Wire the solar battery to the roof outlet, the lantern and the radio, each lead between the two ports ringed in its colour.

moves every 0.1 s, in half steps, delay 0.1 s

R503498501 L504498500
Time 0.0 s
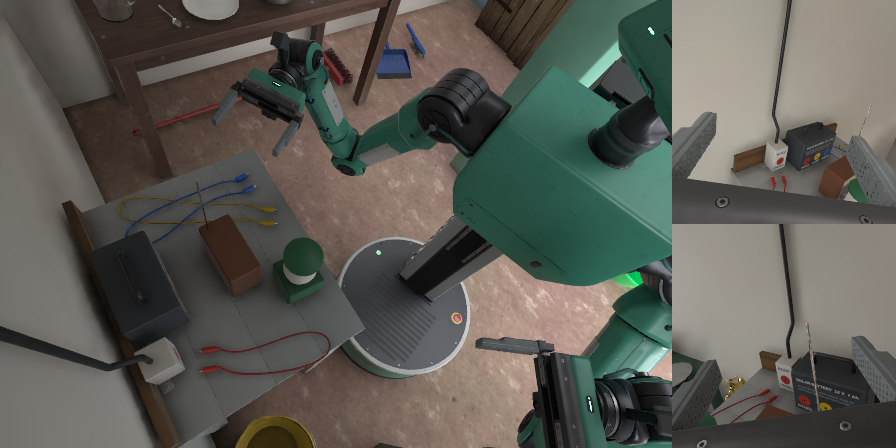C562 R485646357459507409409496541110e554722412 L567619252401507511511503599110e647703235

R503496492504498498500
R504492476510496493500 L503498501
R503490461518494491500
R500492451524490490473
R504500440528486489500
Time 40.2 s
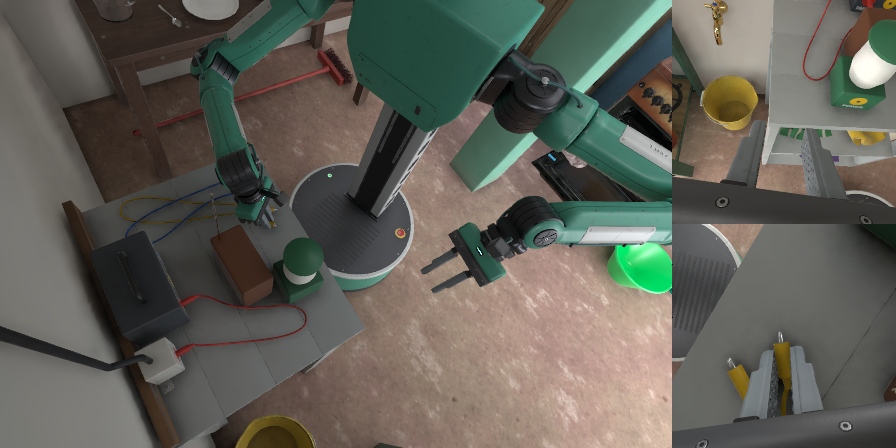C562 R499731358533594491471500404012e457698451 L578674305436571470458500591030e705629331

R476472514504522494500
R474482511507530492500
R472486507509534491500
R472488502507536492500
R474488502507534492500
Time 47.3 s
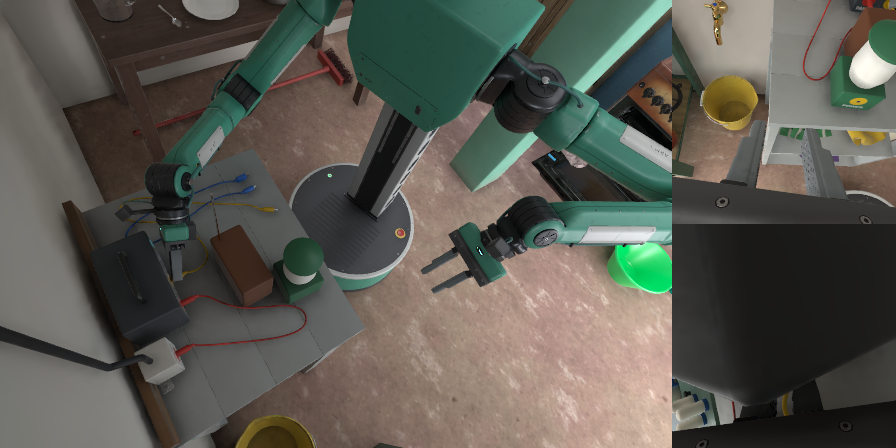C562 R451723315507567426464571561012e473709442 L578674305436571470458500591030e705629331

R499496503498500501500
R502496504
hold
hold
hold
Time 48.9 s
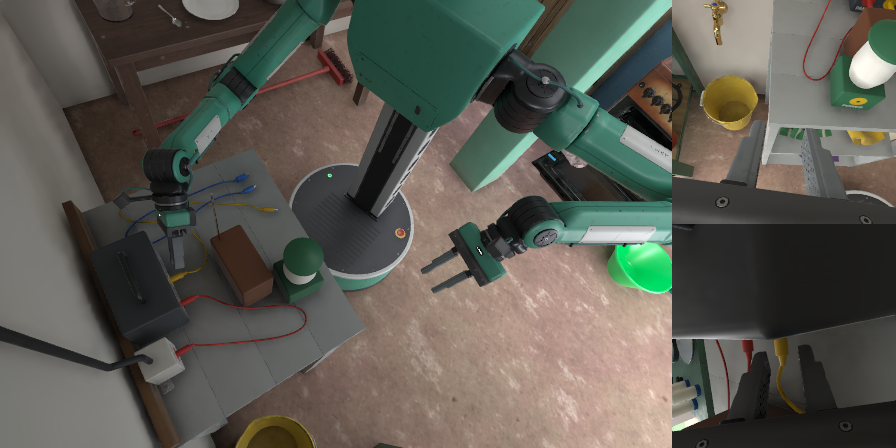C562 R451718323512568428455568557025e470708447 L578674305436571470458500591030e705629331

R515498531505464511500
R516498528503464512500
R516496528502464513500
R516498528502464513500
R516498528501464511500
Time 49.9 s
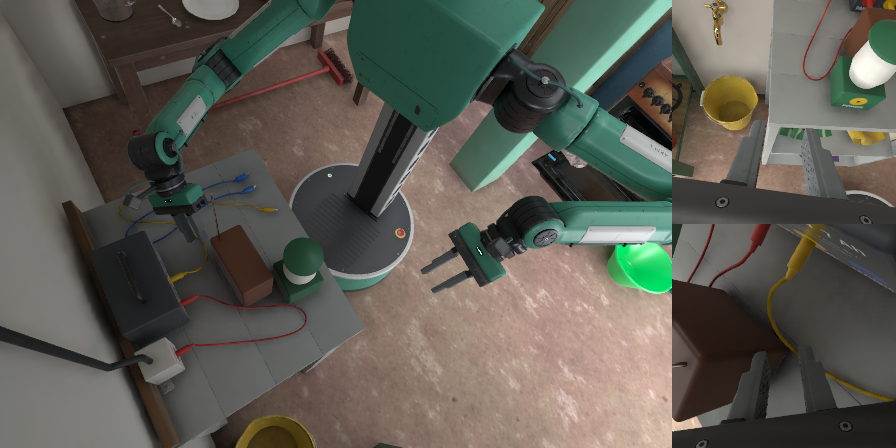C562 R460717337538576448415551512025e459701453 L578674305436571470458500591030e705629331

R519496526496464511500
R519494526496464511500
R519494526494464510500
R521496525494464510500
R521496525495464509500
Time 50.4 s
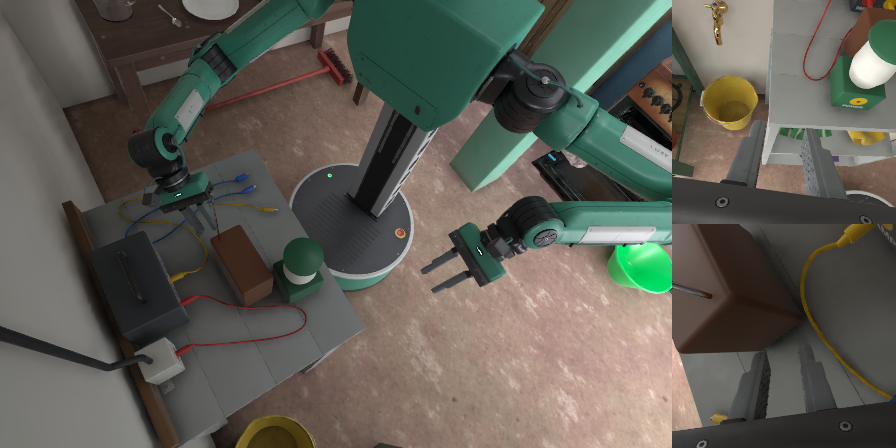C562 R466716345547579460412541475025e455697455 L578674305436571470458500591030e705629331

R520494523494464510500
R520494523493464508500e498496496
R519496524493466508500e498498496
R519496526493464508500e496496497
R519496526493464508500
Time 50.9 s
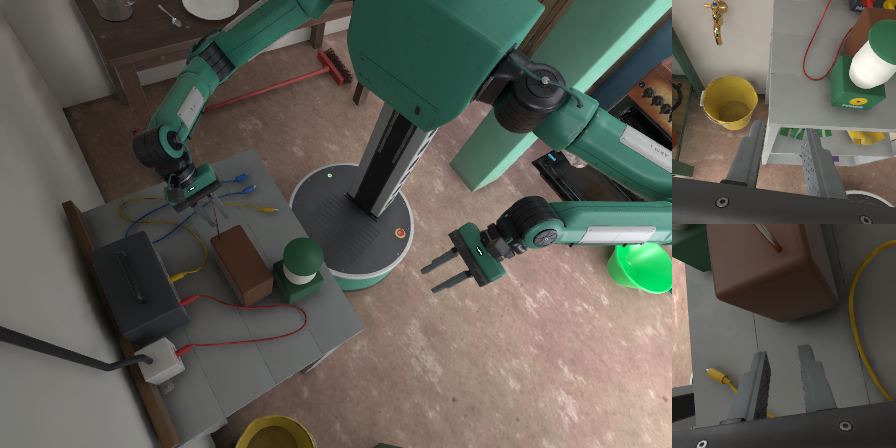C562 R471716350552580471421532447025e454696455 L578674305436571470458500591030e705629331

R520496523493464508500
R520496523490464507500
R520496523490464507500
R520496523492464506500
R520494523492464506500
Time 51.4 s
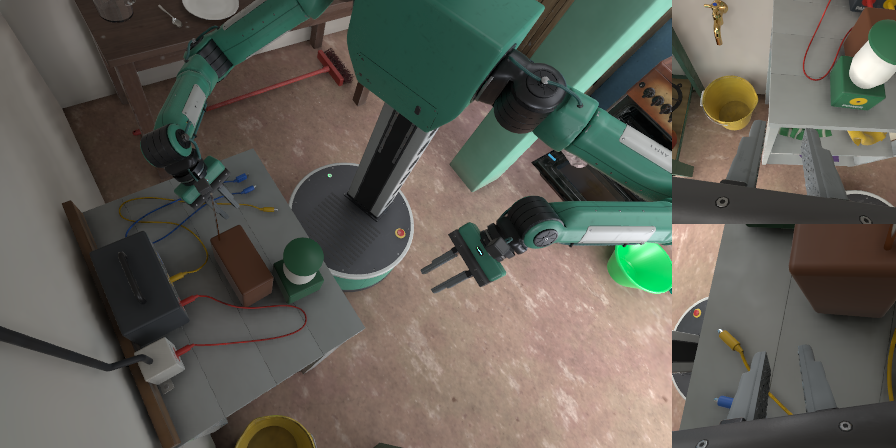C562 R477715356554582483443521421025e453694455 L578674305436571470458500591030e705629331

R522496523491464504500
R522496523491464504500
R520496523489464505500
R522496523489464505500e490488498
R524496522489464505500e484478499
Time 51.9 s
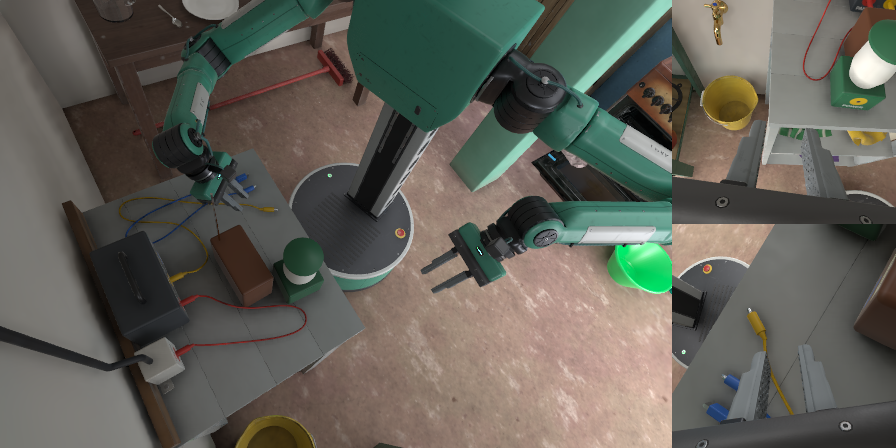C562 R483714362554584495474511404025e452693455 L578674305436571470458500591030e705629331

R524498522491466504500e488482499
R526504521491468504500
R531508518490470503500
R529518515492480502500
R524524508496492502500
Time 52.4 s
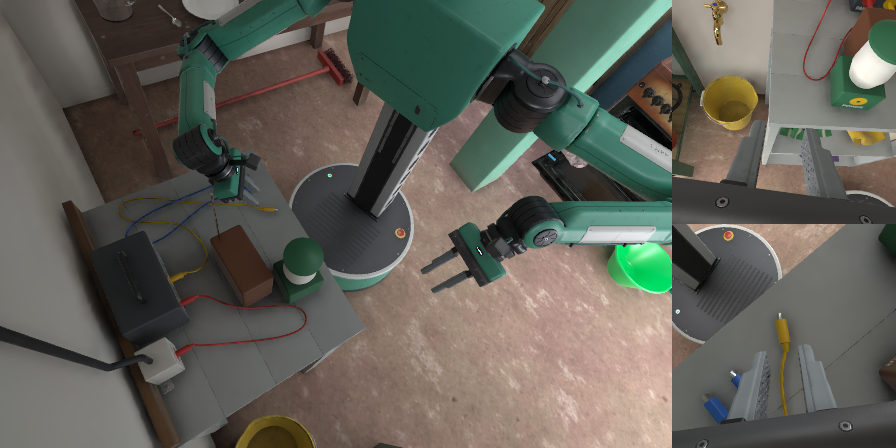C562 R490715367551586503504501400025e450690455 L578674305436571470458500591030e705628331

R513518505
hold
R499498503500500500500
hold
hold
R501498502e479474499
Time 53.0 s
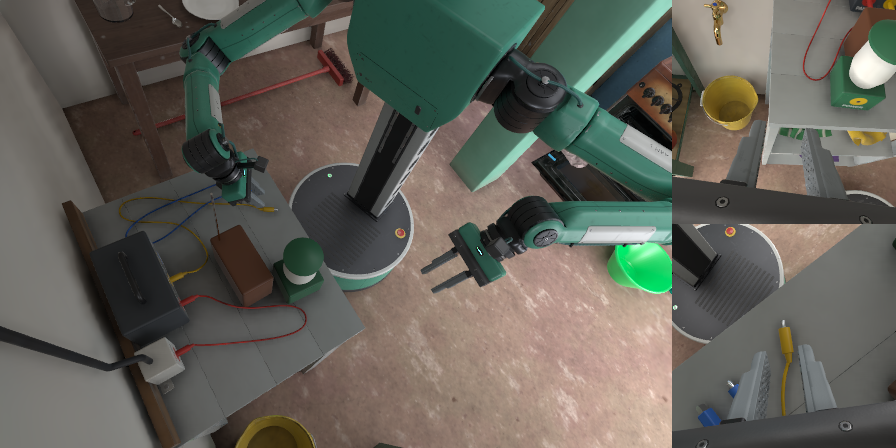C562 R493719367550587503506500400025e451692455 L578674305436571470458500591030e705628331

Re460444500
Re457432499
Re461430497
Re466430494
Re470430493
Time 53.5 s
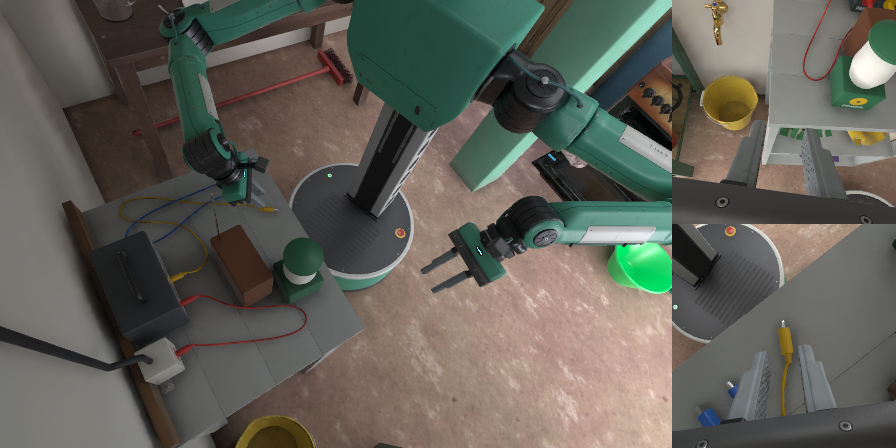C562 R493719367550587503506500400025e440674455 L578674305436571470458500591030e705629331

R501498502e474432488
Re478432486
Re480428486
R502498504e485434483
Re489434481
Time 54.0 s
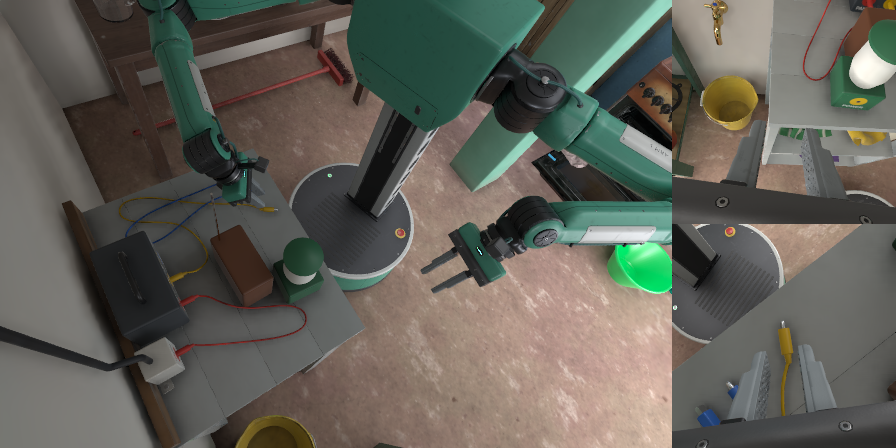C562 R493719367550587503505500400025e434655452 L578674305436571470458500591030e705629331

Re492430475
Re496430473
Re499440476
R499498503e501462484
hold
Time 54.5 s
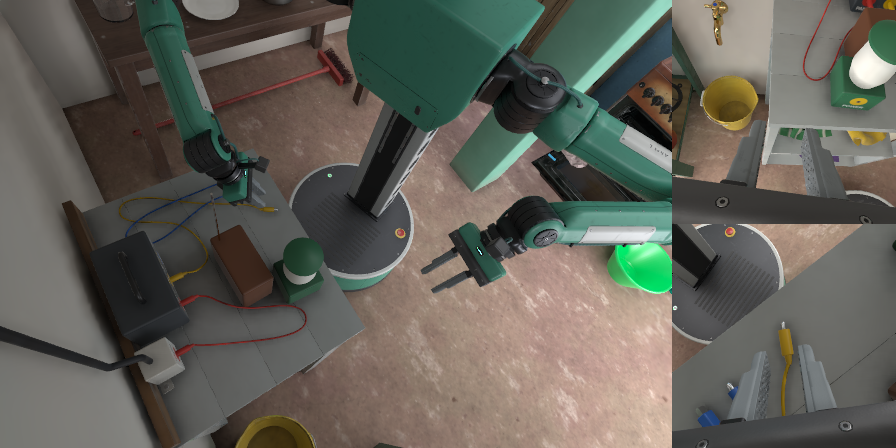C562 R493718367550587503505500400025e433640447 L578674305436571470458500591030e705629331

hold
R506518504
R512536503
R514544502
R516544501
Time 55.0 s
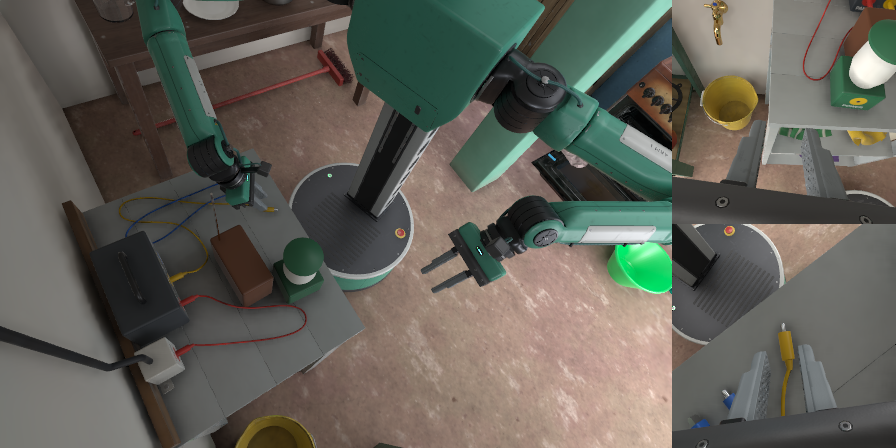C562 R495725367550587503505500400025e434642445 L578674305436571470458500591030e705628331

R515538504
R512526503
R506512504
R502502504
R501502502500500500475
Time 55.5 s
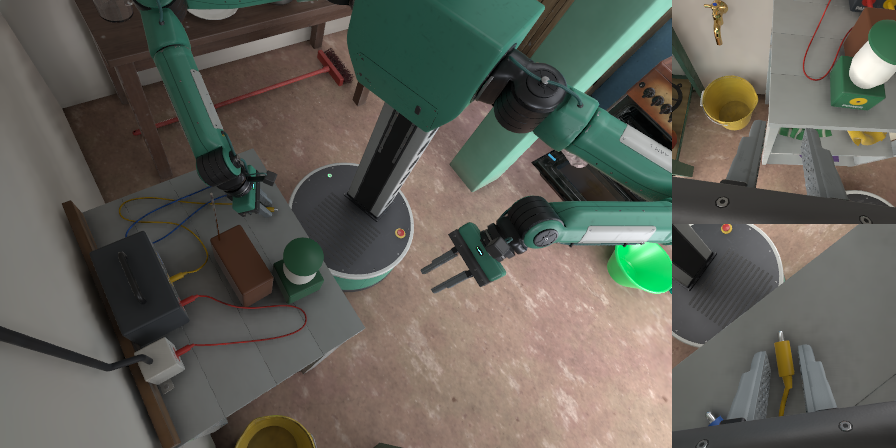C562 R497731367550587503505500400025e434645443 L578674305436571470458500591030e705628331

hold
R501502502
hold
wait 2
R494484501500504500500 L481498494502508499500
R490468498500510500500 L461498488503516501500
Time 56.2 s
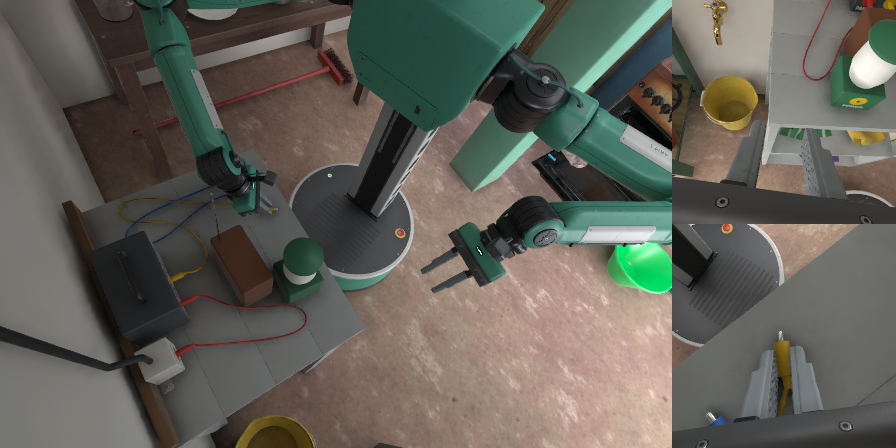C562 R497731368550587503505501400012e434645444 L578674305436571471458500591030e704629330

R499466494500520500500 L453496490503516501500
R512476492502530499500e496480506 L454494496501516502500
R518482491503534501500e499480498 L459492502501514502500
R524486490503536501500e500486496 L467492505498510501500
R526490489504536498500e502488490 L470492508498508501500
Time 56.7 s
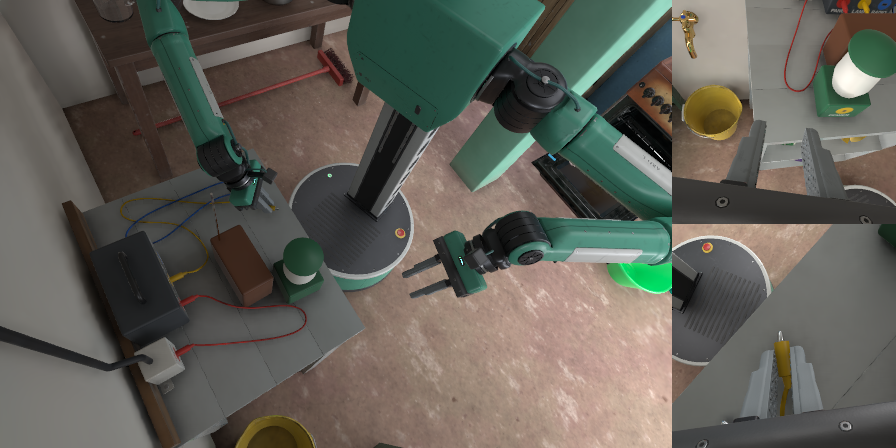C562 R499725365549587493484502401012e433640445 L566674302432571481471498596030e696632321

R527492487504536498500 L473492509500508500500
R527494487504536498500 L473492509500508500500
R527494487504536498500 L472494511499508503497
R527492487504536498500 L472494511499508503500
R528494489505536497500 L472494511500508500500
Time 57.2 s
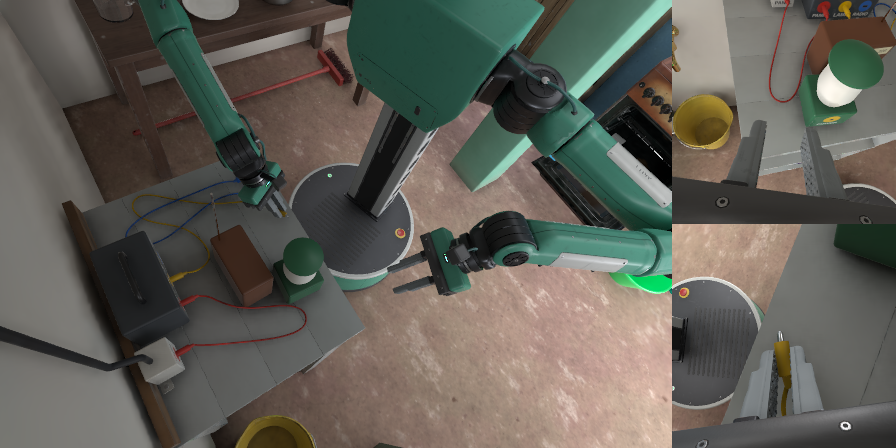C562 R507723361545587479448506415012e434635441 L558672304430570487480498598027e688636314

R529494486505536496500 L473492513500508500500
R529494486503536496500 L473494513498508501497
R529492486503536496500 L473494513498508501500
R526492485503538496500 L471494514500508500500
R526494485502538495500e511510477 L471494514500508500500
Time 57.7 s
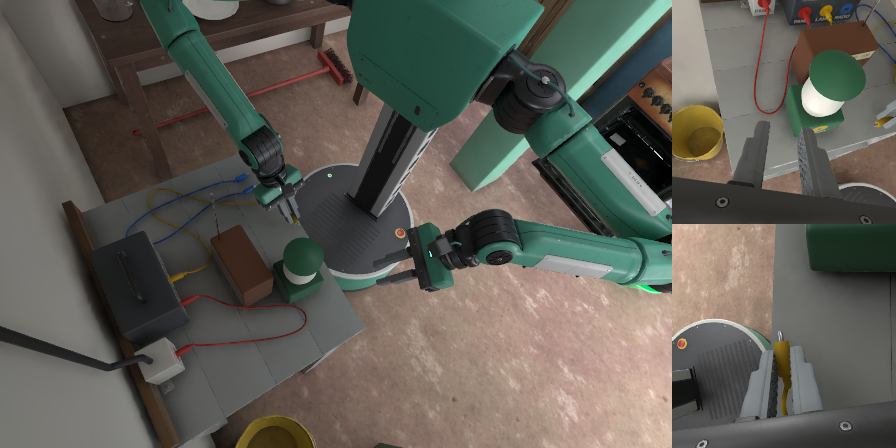C562 R514722356539587469425510435012e436633435 L551671307429570491487499599024e682638309

R526494485502536495500 L471494514500508500497
R526494485504536494500 L471496514499508498500
R527494487502536495500 L474496515499508498500
R524494486502536495500 L473496513500508500500
R523494484501538493500 L473498513500506500497
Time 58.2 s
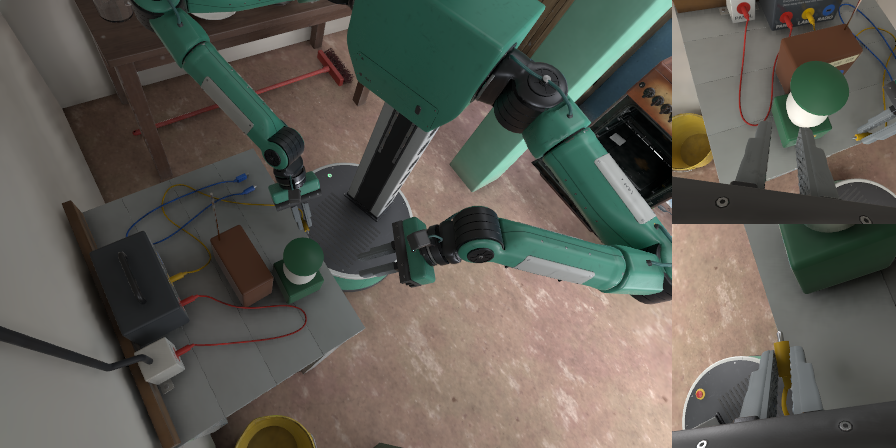C562 R521720351530586458408515465012e439639430 L543670310429571497494499600021e674640304

R524494486499538494500e514538480 L476498514498506501500
R522496487500536496500 L476498514498508501500e469500486
R522494485500536496500 L476498514500508500500e469502486
R522496485499536494500 L475500512500506500497e467506487
R520496486499536494500 L478502513500506500500
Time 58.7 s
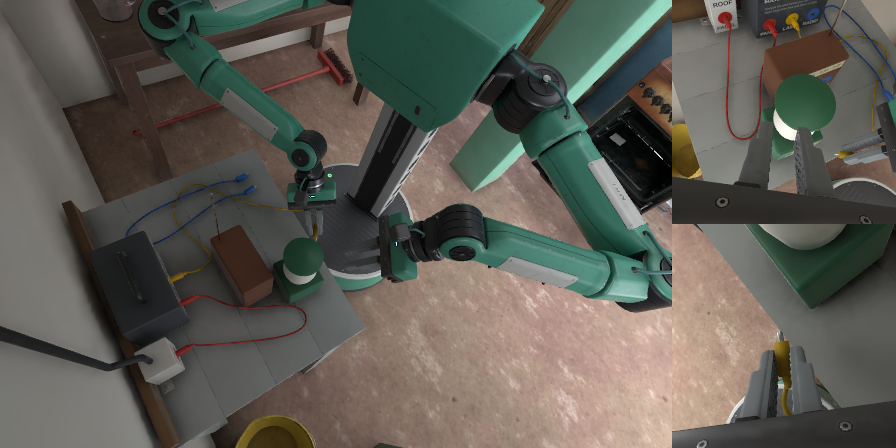C562 R528719346518585450402521500012e443650424 L536670313429571502501499600018e666641300

R520496486499536494500 L478500513498506501500
R520496486499536494500 L478500513498506501500
R520496486498536496500e531530467 L477502511500508500500
R521496488498536496500e534528465 L477502511500508500500
R521496488498536496500e535528467 L478502511499506498500
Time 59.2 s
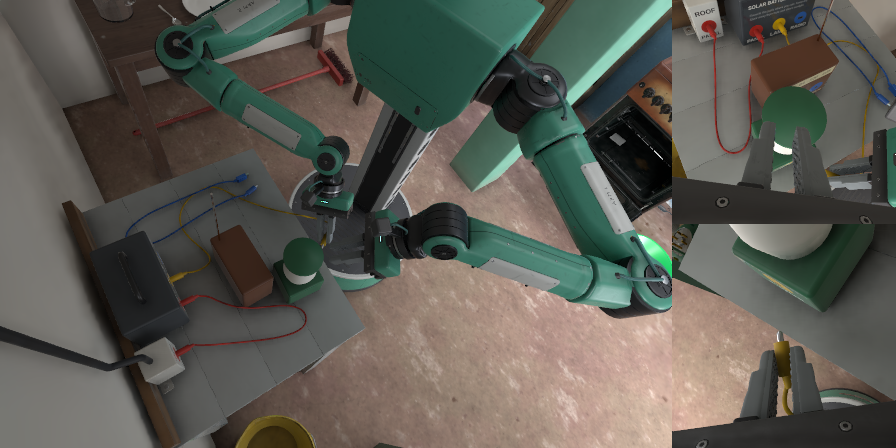C562 R534718341503584445410526536012e453662415 L528671315429570507509499600015e657643297

R518496487498536496500e538528468 L479502512497506499500
R517498489498536496500e540528467 L478502513498506501500
R517498489496536497500 L478502513500506500500
R516498488496536497500 L478502511500506500500
R516498488496536497500 L478502511500508500500
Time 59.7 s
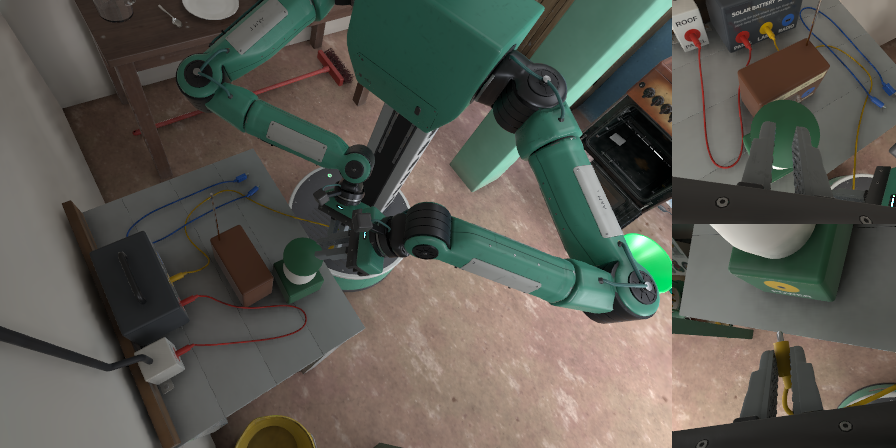C562 R539718338488583445427530561012e461668408 L523672318430571510514500599015e652644295

R514502488496536497500e544520472 L479504512500508500500
R509504487497534499500e538502468 L481508511
R500510487497530499500e528488471 L485514510498504501500
R488516486497520499500e511492486 L490522507
R480520487497510499500 L494524505
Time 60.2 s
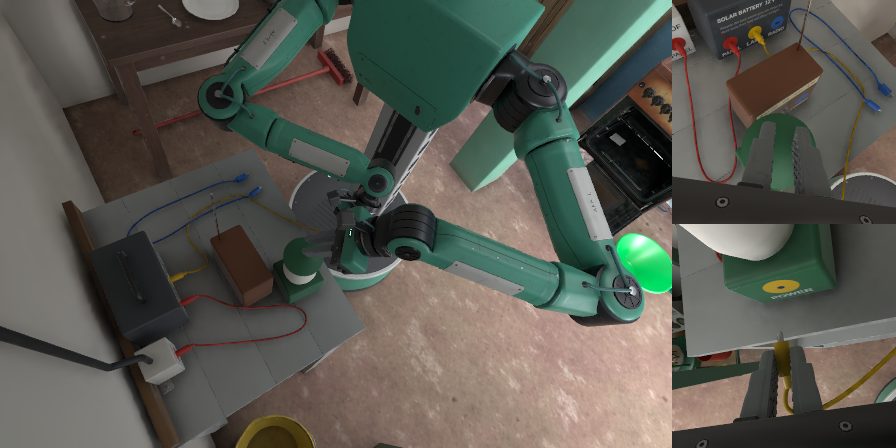C562 R541720333472582450451533581012e472671400 L518675320431571514520500598015e646646294

R484512494 L497516504500500500500
R494502501
hold
hold
hold
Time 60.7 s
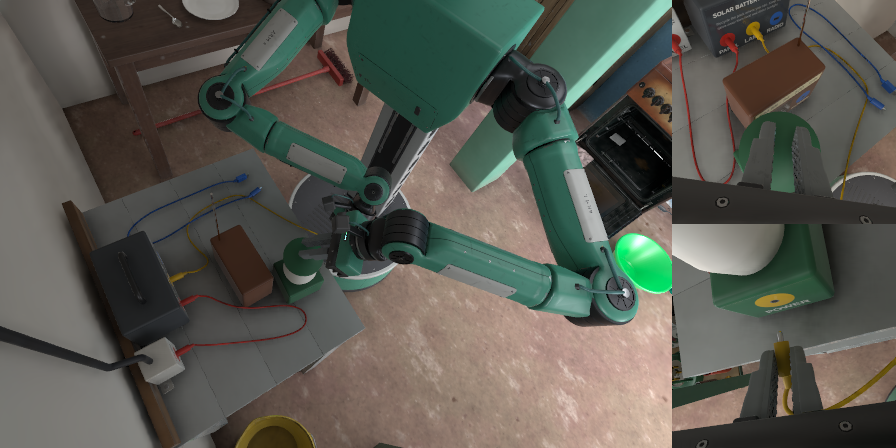C562 R538723331470581450455534583012e472672400 L517678320431571514520500598015e645648294

R489498496501502497500 L499510503
R479498493503502496500 L500520504
R479498493503502496500 L500522504
R484496494 L499520503
L501520502
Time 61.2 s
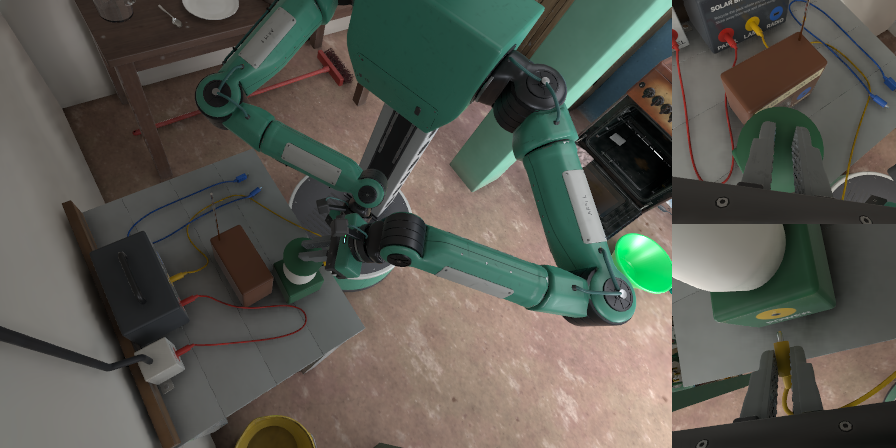C562 R535723330471583452457534584012e470671401 L517682320431571514520500598015e646650295

R498498501 L502522504
L501532502
L501540502
L500542500
Le493506499
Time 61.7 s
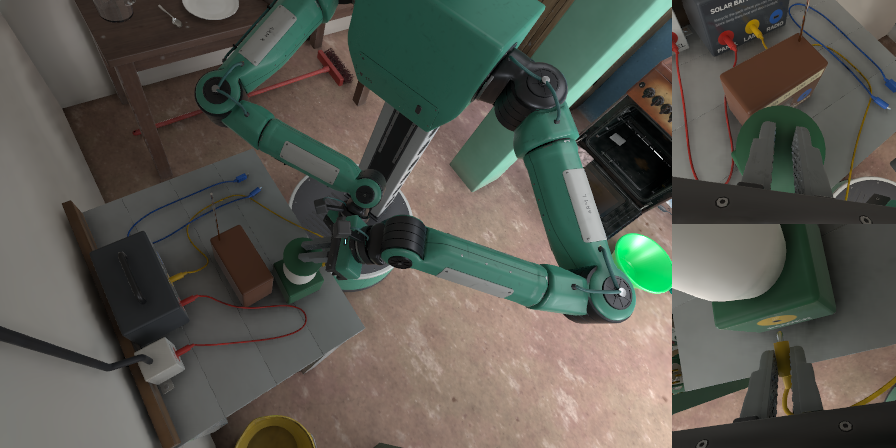C562 R534722329471583452457534584012e470671401 L517683320428568514520501598015e647651295

hold
hold
hold
hold
R497498499
R496500497
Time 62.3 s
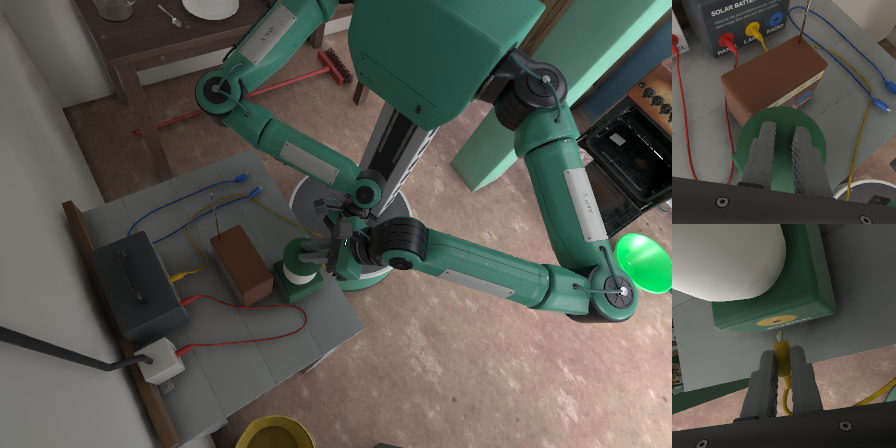C562 R534722329471583452457534584012e470671402 L517683320428568514520501598015e647651295

hold
hold
R498498501
hold
R496498500
R492498497
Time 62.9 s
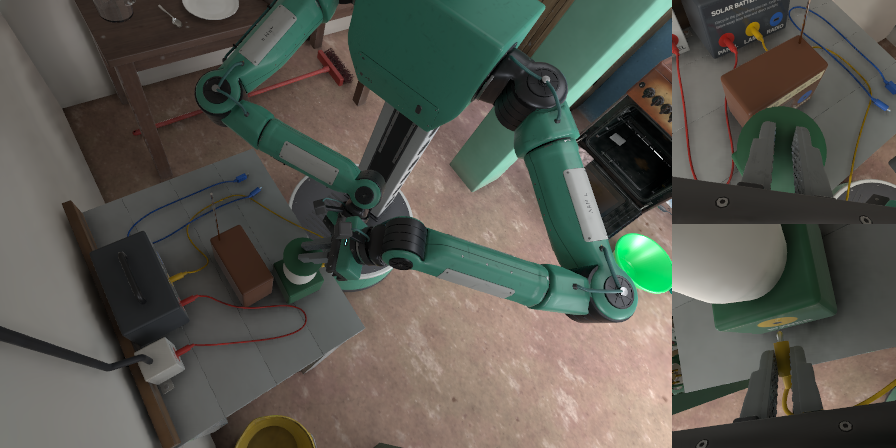C562 R534722329471583452457534584012e469671402 L517683320428568514520501598015e647651295

R491498495
R489500496
R489500496
R491498495
R488498495498502501500
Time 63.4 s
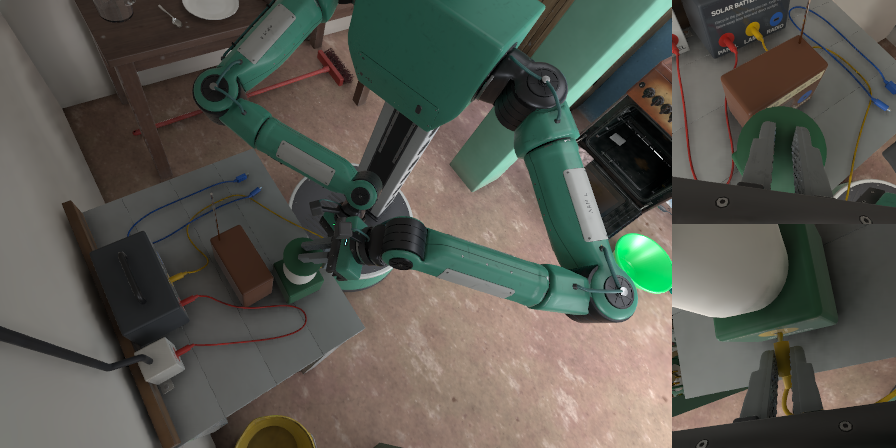C562 R532722328471583452457534584012e468671402 L517683320428568514520501598015e647651295

R486500494
R486500494
R483500493 L499542503
R480500492
R480500490
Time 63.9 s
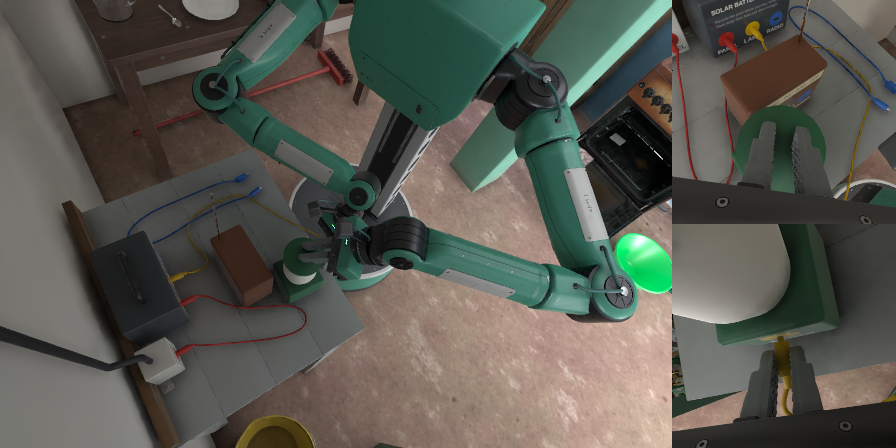C562 R531722328472583452457534584012e468670403 L517683320428568514520501598015e647651295

R477500489499502503500
R474500488
R477500489
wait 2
R486500494
R489498496
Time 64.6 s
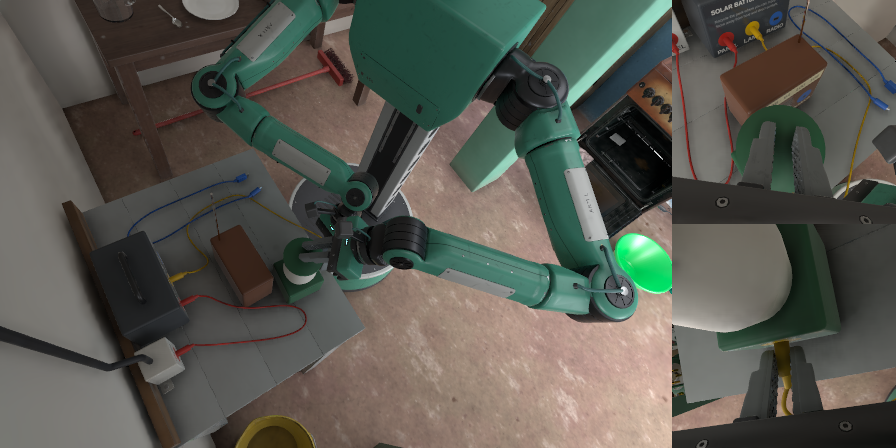C562 R530722327473583452457534583012e467670403 L517683320428568514520501598015e647651295

R496498500
R499498503
R502498504
hold
hold
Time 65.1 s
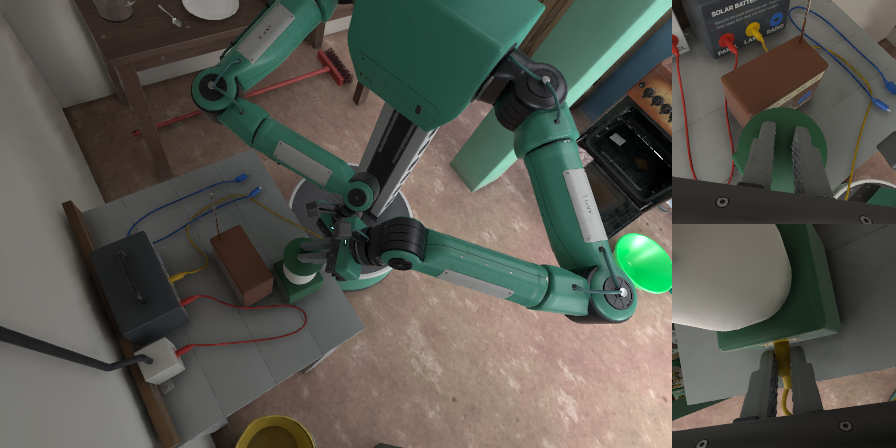C562 R530722327471582451457534584012e468671403 L517683320428568514520501598015e647651295

R498498501 L502532504
R496498500500500500513 L501522502
L498508501
R499496503 L496494502
R504478513500496500500e493484499 L497478504
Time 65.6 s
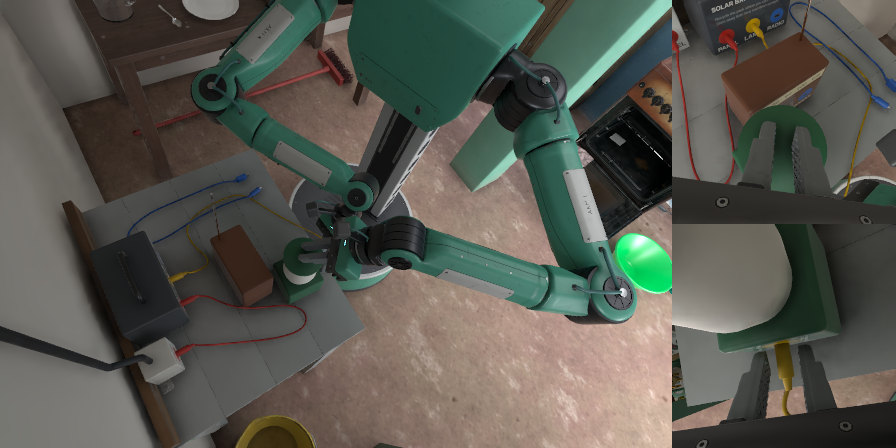C562 R530722327471582451457534584025e468670403 L517683319429569514520501598015e646650295

R509458522500490500500e485472501 L498462505499502498500
R505456529502480499500 L495464507498504501500
R498462528504470498500 L489476505498506501500
R491474522504466498500 L486488503500508500500
R488484517504464500500 L485494501500508500500
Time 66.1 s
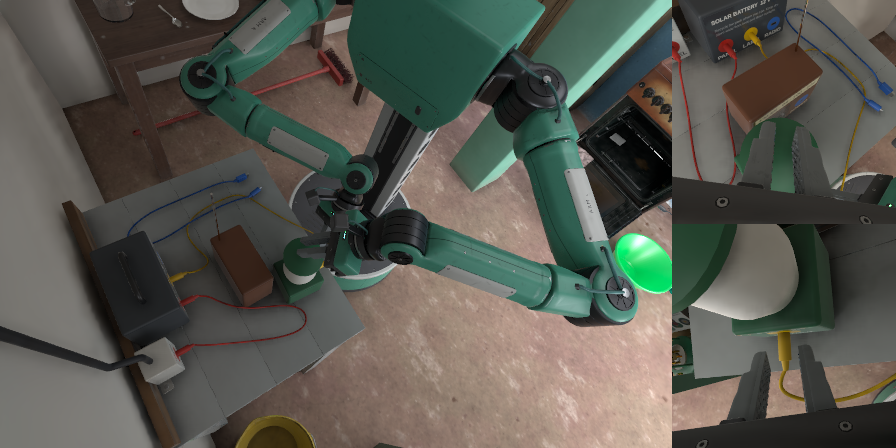C562 R531713332479583449445533577025e462664405 L515676320431570516523501597015e644647294

R488488517503462501500 L485498501500508500500
R489488519503462501500 L486500503500508500500
R487492520503462501500e465468533 L485500505500508500500
R487492520503462501500 L485502505500510500500
R485492519504464503500 L484502503500510500500
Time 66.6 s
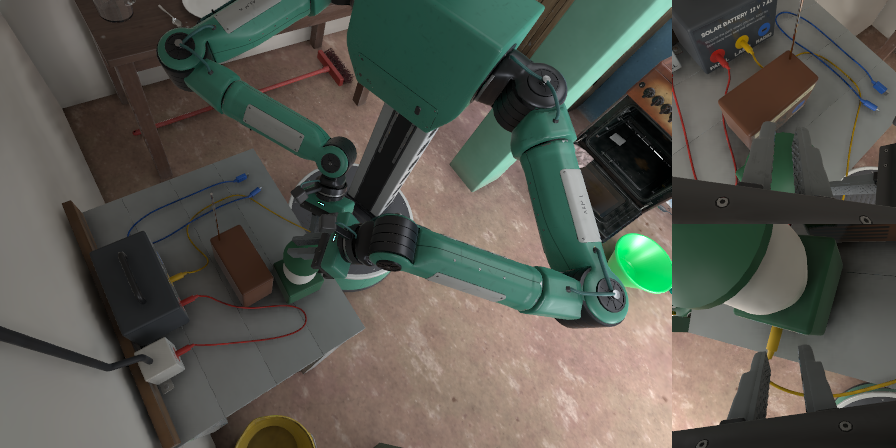C562 R528710336497585447421531554025e451656415 L511676320432570521531500595015e639648293

R485494519502464504500 L484502503500508500500
R487496520501462502500 L486502503500508500500
R486496520501462502500 L485504505500510500500
R486494520502464504500e478470528 L484504503500510500500
R486496520502462504500e480470528 L485504505500508500500
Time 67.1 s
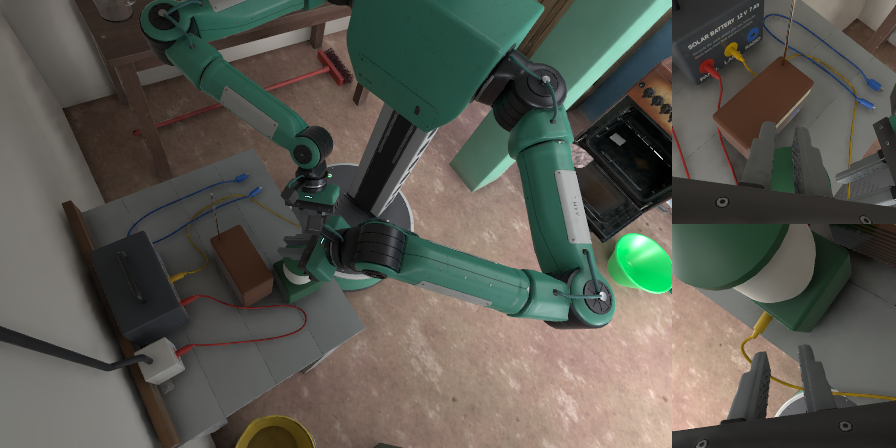C562 R523708341515586452406527519025e442647426 L506677320435570529540500592015e633650293

R486496520500462504500e481476529 L487504504500508500500
R486498520499462503500e483476528 L487504504500510500500
R486496520499464503500 L486502503500510500500
R486496520497464504500 L485502505500510500500
R485498523497462504500 L487504504500508500500
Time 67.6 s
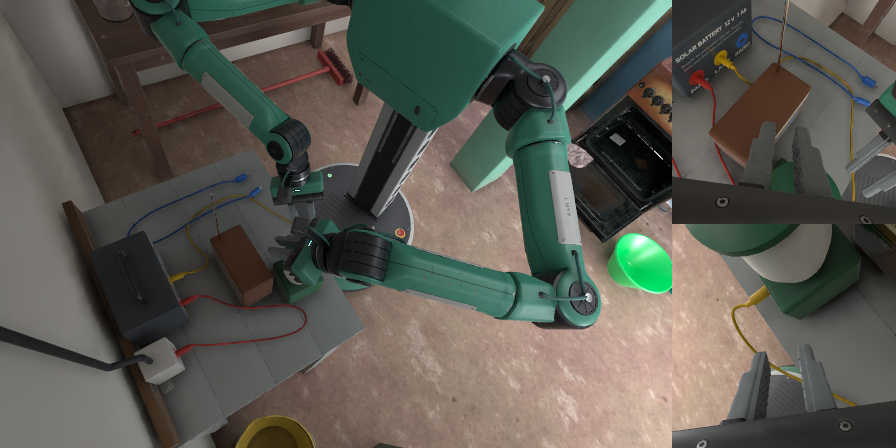C562 R519707346527587458404524488025e438642432 L502678320437570534548500588015e628651293

R484498521497462504500 L487504504502508499500
R486498520497462504500 L486502503502510499500
R484498521497462504500 L487502504500510500500
R483500520497462504500 L487502504500510500500
R483498520496462502500 L487502504500508500500
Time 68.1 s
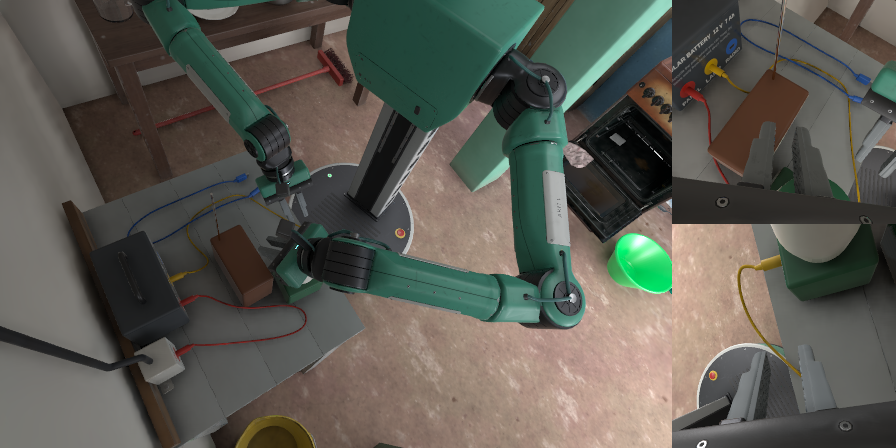C562 R515707351538587468414521454025e435639438 L498679321441570540555499583015e623652293

R483498520496464502500 L487502504500508500500
R481500520496462502500 L487502504500510500500
R483500520496462502500 L487502504500510500500
R481500520496462502500e497500508 L487504504500508500500
R480498519496462502500e498502505 L488502503500508500500
